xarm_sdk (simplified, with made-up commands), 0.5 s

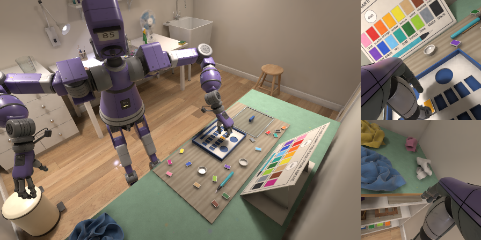R 312 -451 187, 0 0 -100, 91 -43 0, 96, tips 15 -12 123, 21 106 124, 4 106 125, -13 107 122. L 402 424 61, 1 -1 -100, -96 -28 0, 18, tips 15 -24 125, 15 -70 126, 7 -44 74, -10 -41 65. Base. Camera 967 -173 854, -66 37 -65, 51 86 -3
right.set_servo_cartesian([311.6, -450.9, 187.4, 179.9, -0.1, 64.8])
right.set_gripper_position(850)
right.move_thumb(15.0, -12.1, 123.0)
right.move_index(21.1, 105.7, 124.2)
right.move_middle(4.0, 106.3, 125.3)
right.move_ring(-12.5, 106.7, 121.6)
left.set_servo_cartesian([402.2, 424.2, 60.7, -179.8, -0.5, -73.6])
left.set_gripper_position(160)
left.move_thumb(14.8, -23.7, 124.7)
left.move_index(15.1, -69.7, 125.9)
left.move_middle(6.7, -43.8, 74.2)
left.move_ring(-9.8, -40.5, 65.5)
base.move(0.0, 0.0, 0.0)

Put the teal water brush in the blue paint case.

right.set_servo_cartesian([311.8, -450.9, 187.5, 179.9, -0.1, 64.8])
right.move_thumb(14.9, -12.0, 123.1)
right.move_index(21.1, 105.6, 124.2)
right.move_ring(-12.6, 106.7, 121.6)
left.set_servo_cartesian([475.7, 379.1, 65.2, -179.8, -0.3, -74.1])
left.set_gripper_position(101)
left.move_thumb(15.2, -29.2, 123.4)
left.move_index(15.5, -64.0, 124.7)
left.move_middle(5.7, -43.8, 74.2)
left.move_ring(-9.8, -40.8, 65.6)
